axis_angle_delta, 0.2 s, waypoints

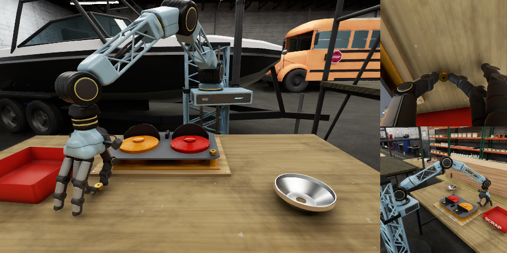R 759 -484 12, 0 0 -100, 89 -45 0, 19, tips 0 -22 176, 30 95 176, 0 20 178, -30 98 176. Base. Camera 1264 -262 341, -95 10 -31, 11 99 -1

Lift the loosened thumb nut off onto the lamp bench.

position: 0.0 0.0 -0.6; rotation: -0.31 -0.65 -0.69 0.4; gripper: 0.4; thumb: 0.0 1.2 -0.4; index: 0.0 0.0 0.0; middle: 0.0 -1.9 -0.7; ring: 0.0 0.0 0.0
base: 0.0 0.0 0.0
